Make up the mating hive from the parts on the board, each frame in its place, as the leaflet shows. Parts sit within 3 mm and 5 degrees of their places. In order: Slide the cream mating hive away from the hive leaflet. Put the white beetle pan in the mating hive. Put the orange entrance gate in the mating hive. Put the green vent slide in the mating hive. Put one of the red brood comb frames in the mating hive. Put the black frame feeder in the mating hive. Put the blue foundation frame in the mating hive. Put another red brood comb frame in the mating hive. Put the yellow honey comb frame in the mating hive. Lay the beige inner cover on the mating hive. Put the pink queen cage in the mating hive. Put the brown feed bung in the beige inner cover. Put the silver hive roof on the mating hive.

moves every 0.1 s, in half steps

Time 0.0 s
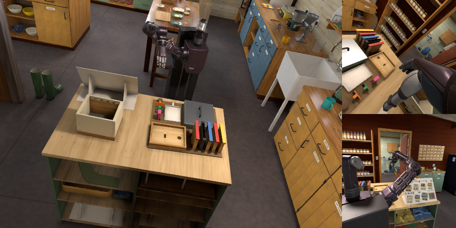C541 R525734638500600500519500402081t513490603i518589604m503590605r489590602l476588586e498715718

R503500500
B499498500
B498494500
B495488499
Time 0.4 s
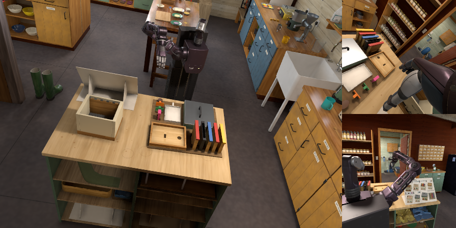C541 R524734638500600500519500402081t513490603i518589604m503590605r489590602l476588586e496715718

B493481499
B490474498
B488467498
B486462498
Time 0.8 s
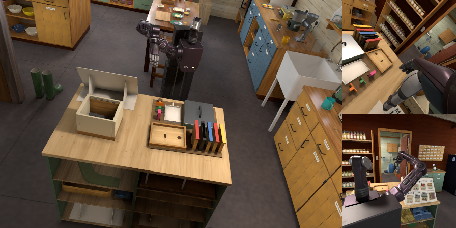C541 R511734640500600500518500402081t513490603i518589604m503590605r489590602l476588586e486715721

B484457498
B482453497
B480449496
B478445496
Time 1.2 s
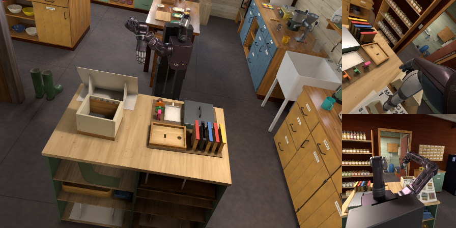C541 R488734645500600500517500401081t513490603i518589604m503590605r489590602l476588586e465715725

B477441496
B477438497
B476437496
B476436496
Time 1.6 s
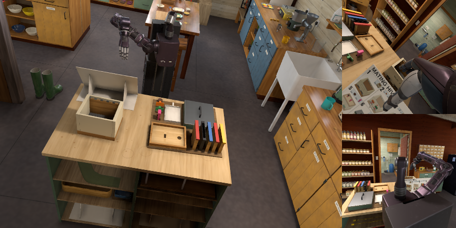C541 R460734651500600500516500401081t513490603i518589604m503590605r489590602l476588586e438715731

B475435496
B475435496
B475436496
B476437496
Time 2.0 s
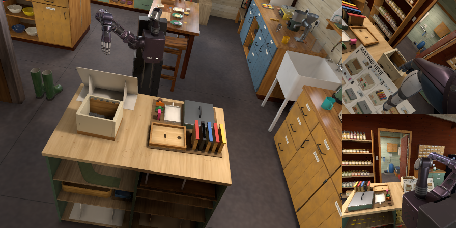C541 R434734657500600500515500401081t513490603i518589604m503590605r489590602l476588586e410715738

B477439496
B478442496
B479446497
B480449497
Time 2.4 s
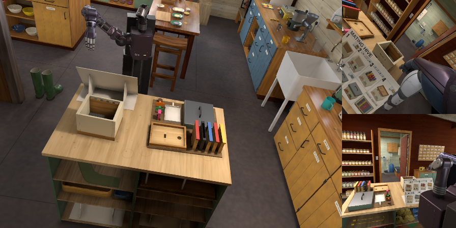C541 R408734663500600500514500401081t513490603i518589604m503590605r489590602l476588586e384715745

B482453497
B484458497
B487464498
B489470498
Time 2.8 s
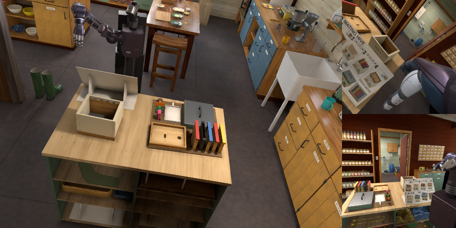C541 R386734668500600500513500401081t513490603i518589604m503590605r489590602l476588586e366715750

B491476499
B493482499
B496489499
hold
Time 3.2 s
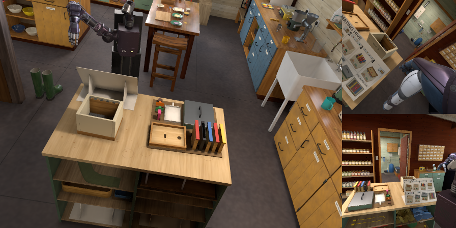C541 R379734670500600500513500401081t513490603i518589604m503590605r489590602l476588586e357715752

hold
hold
R502496499
R498488501e497490500
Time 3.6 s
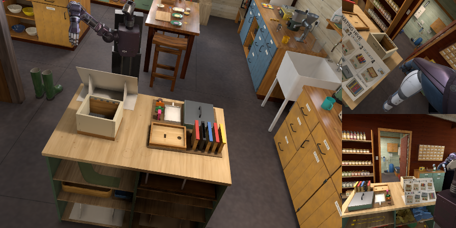C541 R380734670500600500513500401081t513490603i518589604m503590605r489590602l476588586e357715752

R500472500e497474500
R503456500e498458501
R503444500e502452499
R503442500e502450499
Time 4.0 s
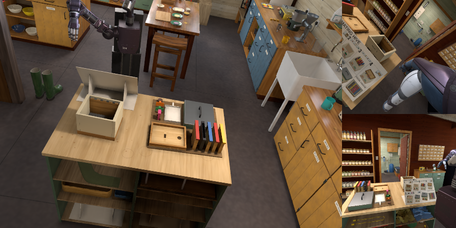C541 R380724670500600500513500401081t513490603i518589604m503590605r489590602l476588586e358707752

R503446500e502452499
R503454500e500456500
R503456500e500458500
R503460500e497460500
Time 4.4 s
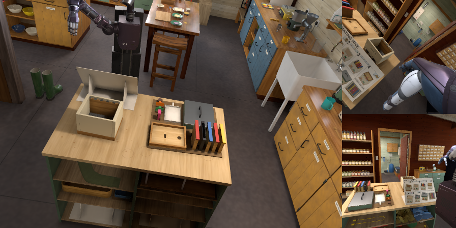C541 R380715670500600500513500401081t513490603i518589604m503590605r489590602l476588586e358698752

R503456500e497458500
R503456500e497458500
R503454500e500456500
R503458500e498458501
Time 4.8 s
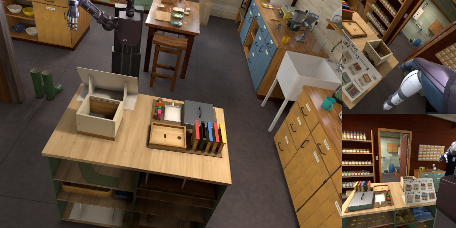C541 R380706670500600500513500401081t513490603i518589604m503590605r489590602l476588586e358689752

R503466500e494462502
R503482500e493476501
hold
hold
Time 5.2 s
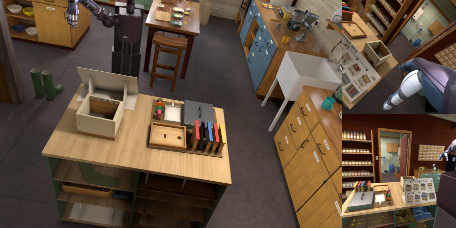C541 R380703670500600500513500401081t513490603i518589604m503590605r489590602l476588586e357683752

R503498500
hold
hold
B500499500
B499497502
